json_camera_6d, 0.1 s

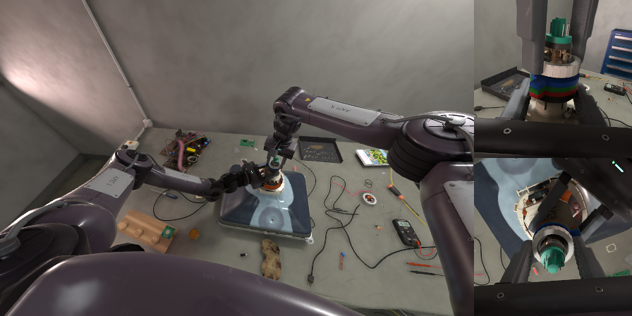R 161 19 666, 0 64 77, -89 -35 28, 48. L 160 48 700, 93 -26 26, 37 71 -60, 49. Base. Head 15 50. Camera 915, 0 -64 -77
{"right": {"position": [0.161, 0.019, 0.666], "rotation": [-0.447, 0.689, -0.571, -0.895, -0.345, 0.284], "gripper": 0.048}, "left": {"position": [0.160, 0.048, 0.700], "rotation": [0.031, -0.651, -0.758, 0.367, 0.713, -0.597], "gripper": 0.049}, "base": [0.000, 0.000, 0.000], "head": [0.262, 0.873]}

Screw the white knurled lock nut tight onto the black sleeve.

{"right": {"position": [0.161, 0.020, 0.667], "rotation": [-0.447, 0.688, -0.571, -0.895, -0.345, 0.284], "gripper": 0.058}, "left": {"position": [0.160, 0.048, 0.700], "rotation": [0.029, -0.651, -0.758, 0.368, 0.712, -0.598], "gripper": 0.041}, "base": [0.000, 0.000, 0.000], "head": [0.262, 0.873]}
